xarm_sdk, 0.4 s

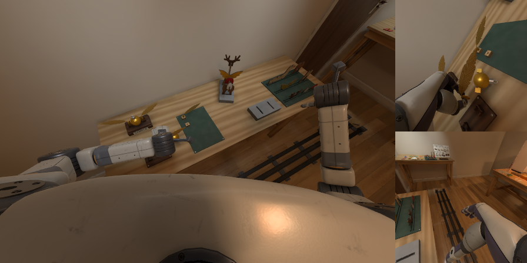R 498 -500 258, 47 -10 -87, -22 -98 0, 96, tips 15 -12 123, 21 106 124, 4 106 125, -13 107 122, -28 104 102. L 378 184 105, -5 22 -97, -97 -26 -1, 0, tips 15 -37 124, 16 -58 125, 7 -45 63, -10 -42 56, -22 -41 51. Base. Head 3 62. Camera 114 4 718, 47 3 -88, 5 -100 0
right.set_servo_cartesian([498.3, -499.6, 258.1, -179.8, -29.0, -12.7])
right.set_gripper_position(850)
right.move_thumb(15.0, -12.0, 123.1)
right.move_index(21.1, 105.7, 124.2)
right.move_middle(4.0, 106.4, 125.3)
right.move_ring(-12.5, 106.7, 121.6)
right.move_little(-28.1, 104.4, 102.2)
left.set_servo_cartesian([378.5, 184.3, 105.4, -179.5, 13.2, -74.9])
left.set_gripper_position(0)
left.move_thumb(15.1, -36.5, 124.1)
left.move_index(16.0, -58.3, 125.3)
left.move_middle(6.7, -44.7, 62.6)
left.move_ring(-10.4, -42.1, 56.4)
left.move_little(-21.7, -41.3, 51.1)
base.move(0.0, 0.0, 0.0)
head.move(3.1, 61.9)

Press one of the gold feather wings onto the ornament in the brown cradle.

right.set_servo_cartesian([498.5, -499.6, 258.4, -179.9, -29.1, -12.7])
right.move_index(21.1, 105.6, 124.3)
right.move_ring(-12.6, 106.7, 121.6)
left.set_servo_cartesian([348.2, 203.1, 76.0, -179.3, 13.1, -73.5])
left.move_thumb(16.2, -48.0, 120.3)
left.move_index(17.7, -47.6, 121.8)
left.move_middle(6.6, -44.6, 62.4)
left.move_ring(-10.4, -43.1, 55.4)
left.move_little(-21.2, -41.3, 51.0)
base.move(0.1, -0.1, 0.0)
head.move(3.0, 61.8)
